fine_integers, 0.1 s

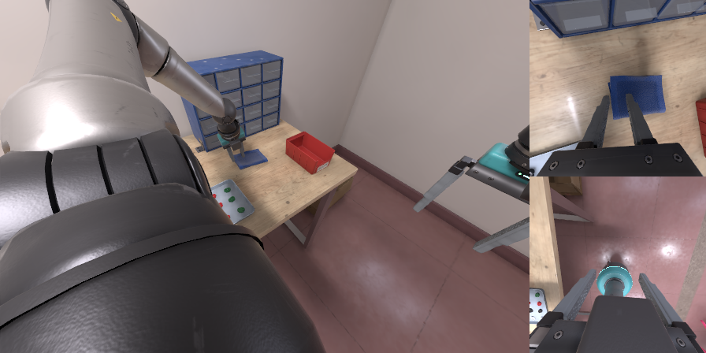R 401 5 989, 0 0 -100, 0 -100 0, 80. L 278 559 819, 20 23 -95, 97 -15 17, 30. Camera 56 65 1262, 40 56 -72, 82 -58 0
40091,473,98864,-31413,-1,-3,8000,27769,55899,81856,-23001,-20231,-4783,3024

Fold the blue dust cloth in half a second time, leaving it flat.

40093,483,98863,-31414,0,-2,8000,27770,55900,81656,-22977,-20259,-4780,3024
